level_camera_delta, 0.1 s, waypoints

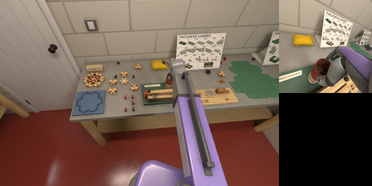R 233 665 662, -17 98 12, 64 2 77, 29, tips 15 12 122, 16 80 123, 7 32 71, -8 28 65, -17 30 57. Base. Camera 828, 0 80 60, 100 0 0

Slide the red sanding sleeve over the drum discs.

R500527499500500500486t501516498i501485499m500500501r500500499l500500501 B500500500
